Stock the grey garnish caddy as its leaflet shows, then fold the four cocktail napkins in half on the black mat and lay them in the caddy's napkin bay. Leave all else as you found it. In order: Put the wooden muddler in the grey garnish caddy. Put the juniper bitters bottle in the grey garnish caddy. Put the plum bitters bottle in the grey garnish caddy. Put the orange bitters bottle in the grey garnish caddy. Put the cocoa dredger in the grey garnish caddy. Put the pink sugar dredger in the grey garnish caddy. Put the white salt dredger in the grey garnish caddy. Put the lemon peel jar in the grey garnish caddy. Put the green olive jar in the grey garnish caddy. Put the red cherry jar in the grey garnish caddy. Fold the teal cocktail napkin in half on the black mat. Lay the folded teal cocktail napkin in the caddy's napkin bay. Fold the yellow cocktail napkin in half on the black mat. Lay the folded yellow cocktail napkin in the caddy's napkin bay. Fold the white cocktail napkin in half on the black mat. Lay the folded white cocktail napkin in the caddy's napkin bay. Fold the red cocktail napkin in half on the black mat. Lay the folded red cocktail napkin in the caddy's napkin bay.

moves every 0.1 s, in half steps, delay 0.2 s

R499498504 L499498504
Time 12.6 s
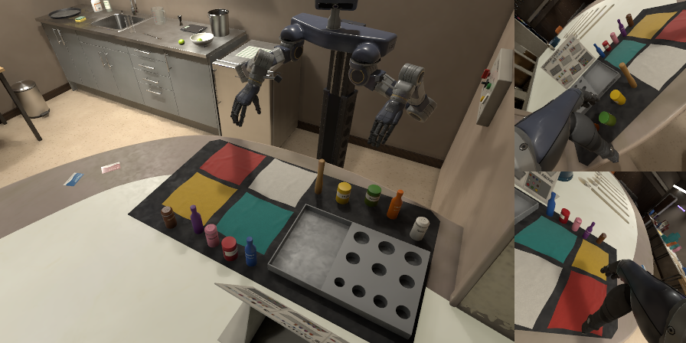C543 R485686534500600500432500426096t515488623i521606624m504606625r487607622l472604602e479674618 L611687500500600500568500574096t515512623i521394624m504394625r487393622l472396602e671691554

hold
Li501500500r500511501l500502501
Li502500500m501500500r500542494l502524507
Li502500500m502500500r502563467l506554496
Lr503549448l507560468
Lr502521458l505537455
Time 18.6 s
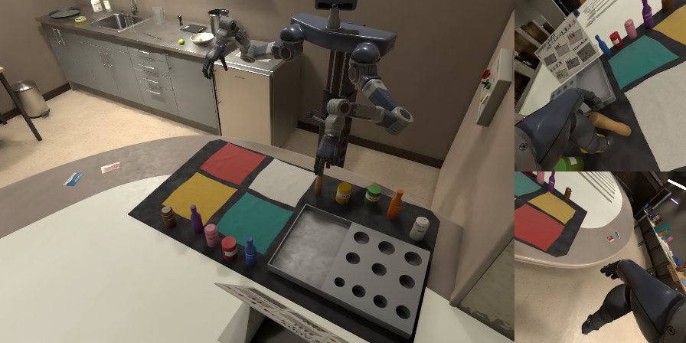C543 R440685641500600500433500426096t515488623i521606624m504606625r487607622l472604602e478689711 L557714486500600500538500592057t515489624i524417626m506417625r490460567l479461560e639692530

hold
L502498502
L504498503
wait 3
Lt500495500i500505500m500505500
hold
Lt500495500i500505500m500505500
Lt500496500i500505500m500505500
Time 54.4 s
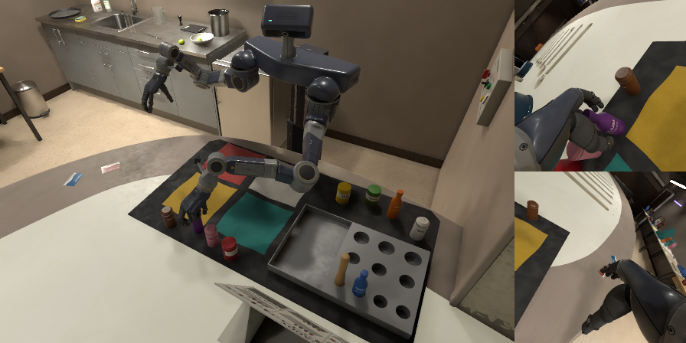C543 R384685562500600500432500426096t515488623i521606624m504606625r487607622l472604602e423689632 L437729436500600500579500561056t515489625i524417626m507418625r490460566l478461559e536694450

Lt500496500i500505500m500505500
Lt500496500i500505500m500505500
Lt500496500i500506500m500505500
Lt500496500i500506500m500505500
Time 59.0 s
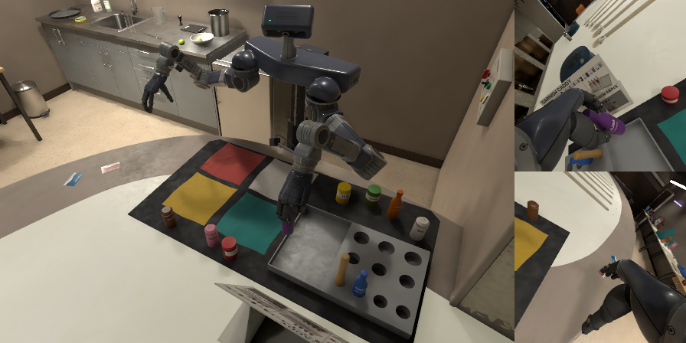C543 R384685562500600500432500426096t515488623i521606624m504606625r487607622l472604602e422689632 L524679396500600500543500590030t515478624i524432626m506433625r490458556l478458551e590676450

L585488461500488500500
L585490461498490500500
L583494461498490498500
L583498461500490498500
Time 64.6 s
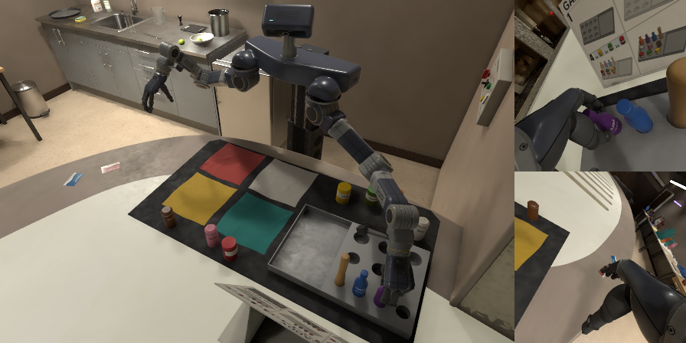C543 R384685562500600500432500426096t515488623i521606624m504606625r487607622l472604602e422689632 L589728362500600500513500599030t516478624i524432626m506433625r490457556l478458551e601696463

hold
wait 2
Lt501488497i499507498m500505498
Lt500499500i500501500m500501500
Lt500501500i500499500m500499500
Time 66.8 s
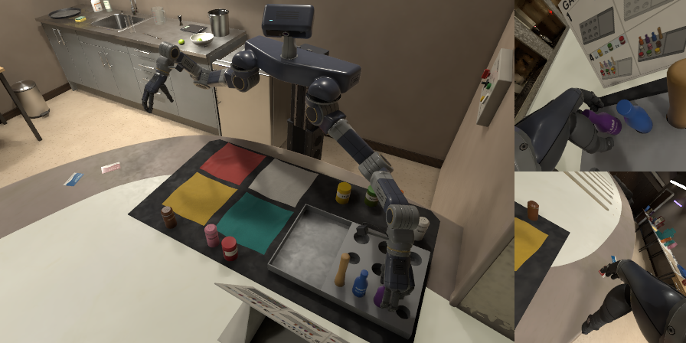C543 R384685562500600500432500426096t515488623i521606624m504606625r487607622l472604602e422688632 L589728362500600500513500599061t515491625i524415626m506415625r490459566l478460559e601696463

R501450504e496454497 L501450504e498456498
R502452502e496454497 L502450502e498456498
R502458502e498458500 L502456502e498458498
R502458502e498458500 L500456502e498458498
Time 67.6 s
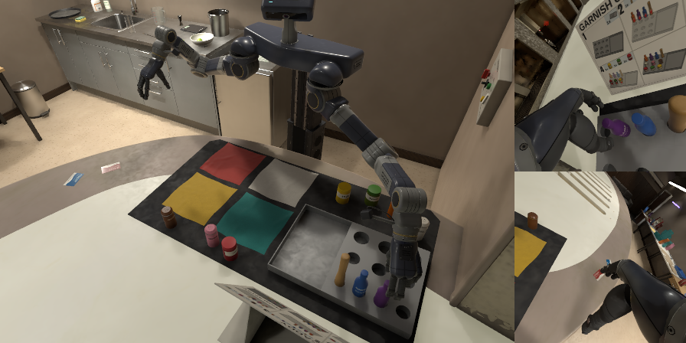C543 R384668562500600500432500426096t515488623i521606624m504606625r487607622l472604602e422671632 L589710362500600500513500599061t515491625i524415626m506415625r490459566l478460559e601680462

R502460502e500460500 L502458502e498458500
R502458502e500458500 L502456502e500458500
R502460502e500460500 L500460502e498460500
R501470504e502468500 L500468502e498464502
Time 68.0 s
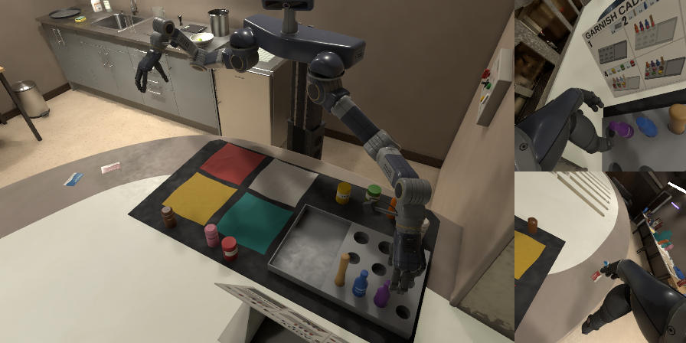C543 R384659562500600500432500426096t515488623i521606624m504606625r487607622l472604602e422663632 L589702362500600500513500599061t515491625i524415626m506415625r490459566l478460559e601671462

R499484504e504482501 L501482504e498478502
L501496504e500492502
hold
R502498502
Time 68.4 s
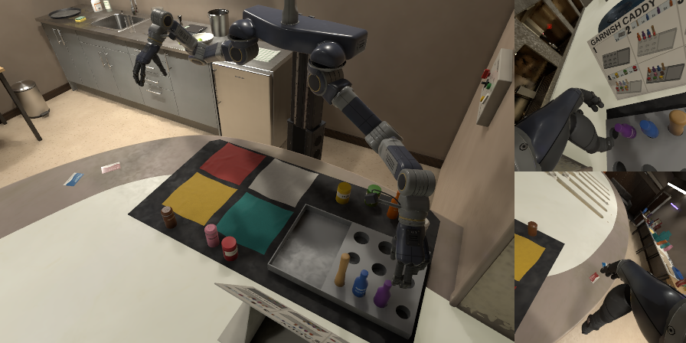C543 R384653562500600500432500426096t515488623i521606624m504606625r487607622l472604602e422656632 L589695362500600500513500599061t515491625i524415626m506415625r490459566l478460559e601664463

hold
hold
L504496511
L509498526500498500500
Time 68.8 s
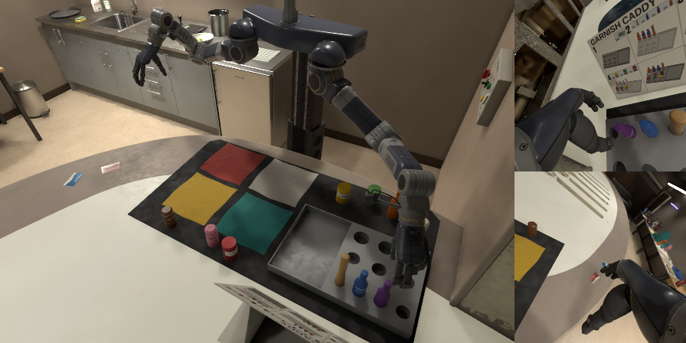C543 R384653562500600500432500426096t515488623i521606624m504606625r487607622l472604602e423656632 L589695362500600500513500599061t515491625i524415626m506415625r490459566l478460559e601664463

L518500546500496500500
L525500562500496500500
L531500575500494500500
L533500586500494500500
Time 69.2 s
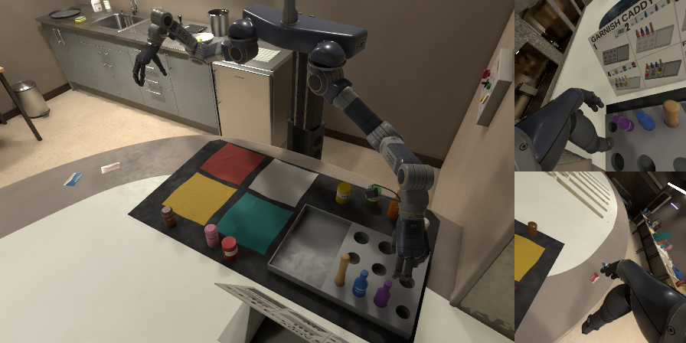C543 R384653562500600500432500426096t515488623i521606624m504606625r487607622l472604602e423656632 L591696369500600500511500599061t515491625i524415626m506415625r490459566l478460559e604667467

L534500590500494500500e527536570
L534502590502492500500e512544565
L534502590502492500500e486558554
L534502588502494500500e465566546
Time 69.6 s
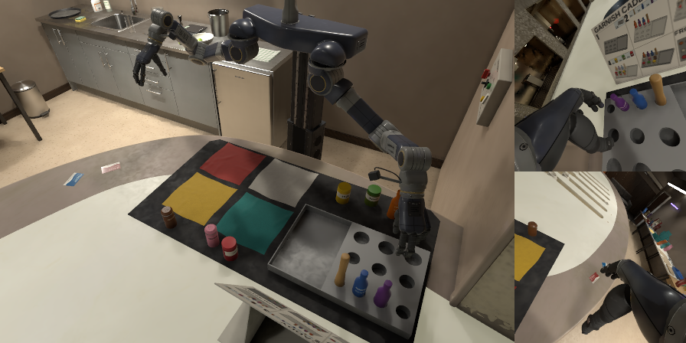C543 R384653562500600500432500426096t515488623i521606624m504606625r487607622l472604602e423656632 L598696387500600499506501600061t515491625i524415626m506415625r490459566l478460559e610676482

L536502588502494500500e454564538
L536502590502494500500e449558533
L536502590502492500500e448550527
L536502590502492500500e447542521
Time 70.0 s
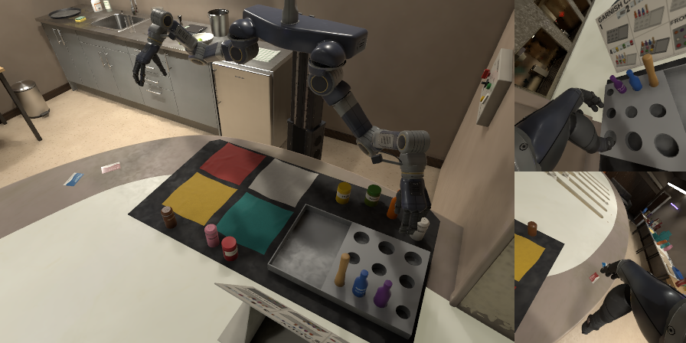C543 R384653562500600500432500426096t515488623i521606624m504606625r487607622l472604602e422656632 L607696409500600499500501600061t515491625i524415626m506415625r490459566l478460559e601693495

L536502590502494500500e448536515
L536502588502494498500e453528512
L536504588502494498500e458522506
L536504588502494500500e461518501
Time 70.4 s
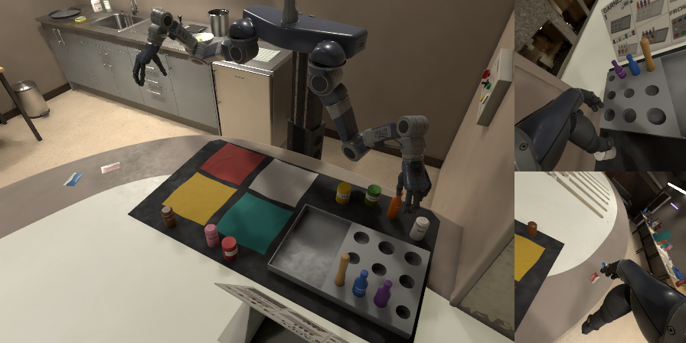C543 R384653562500600500432500426096t515488623i521606624m504606625r487607622l472604602e422656632 L614697428500600499494501600061t515491625i524415626m506415625r490459566l478460559e590701500

L535510584502494500500e465516502
L531522575502494500500e465514504
L525532560502494500500e464514507
L517540542e466512510
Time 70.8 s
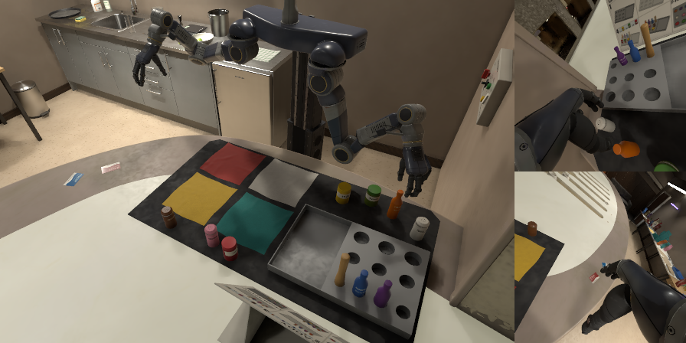C543 R384653562500600500432500426096t515488623i521606624m504606625r487607622l472604602e422656632 L622699446500600499489501599061t515491625i524415626m506415625r490459566l478460559e581705501

L511538527e470510509
L507532518e477506506
L506520511500498500500
hold
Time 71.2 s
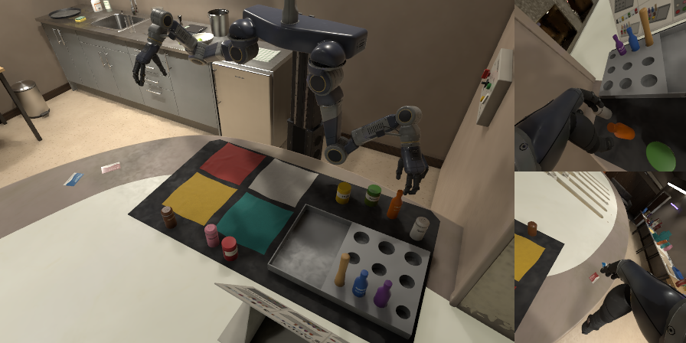C543 R384653562500600500432500426096t515488623i521606624m504606625r487607622l472604602e422656632 L624707452500600500488500599061t515491625i524415626m506415625r490459566l478460559e574707503

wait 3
L502500500
L502502498
hold
hold
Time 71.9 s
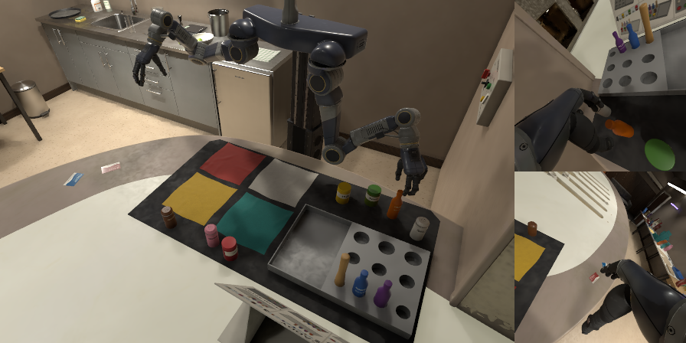C543 R384653562500600500432500426096t515488623i521606624m504606625r487607622l472604602e422656632 L624708453500600500487500599061t515491625i524415626m506415625r490459566l478460559e574708503

L504502501
L504510501
L502522502
L502536502e477506506
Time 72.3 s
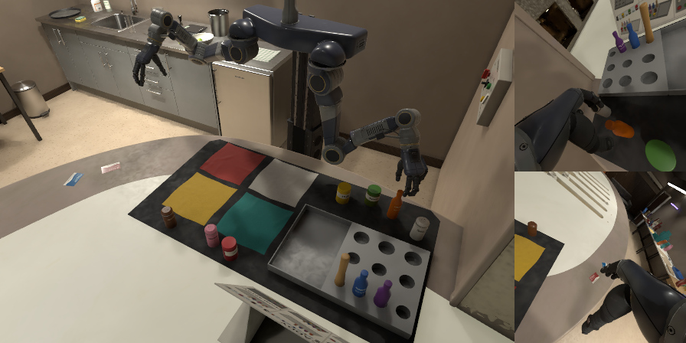C543 R384653562500600500432500426096t515488623i521606624m504606625r487607622l472604602e422656632 L624709452500600500487500599061t515491625i524415626m506415625r490459566l478460559e573708504

L502548500e472506507
L502554500e475506516
L504552501500500500500e478506520
L504546501
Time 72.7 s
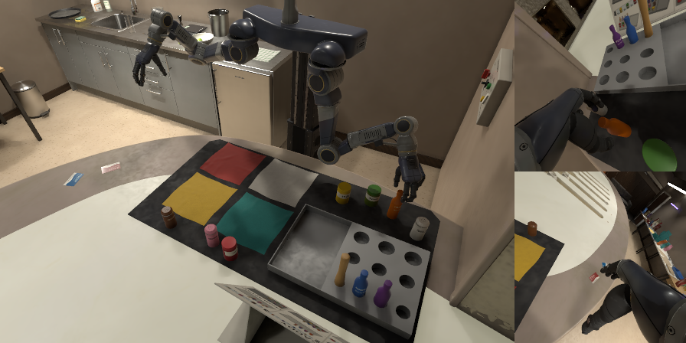C543 R384653562500600500432500426096t515488623i521606624m504606625r487607622l472604602e422656632 L624719452500600500487500599061t515491625i524415626m506415625r490459566l478460559e568709506

L502540500
L502530500500500500500
L502520502
L502510502
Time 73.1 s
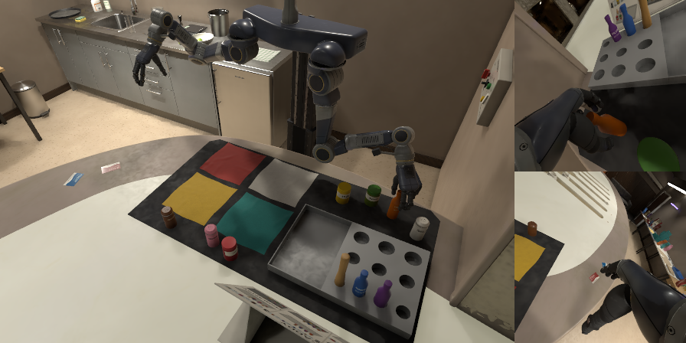C543 R384653562500600500432500426096t515488623i521606624m504606625r487607622l472604602e422656632 L625728452500600500487500599061t515491625i524415626m506415625r490459566l478460559e564710509

hold
hold
Lt500496500i500503500m500504500
Li500504500m500505500
Lt500496500i500504500m500505500
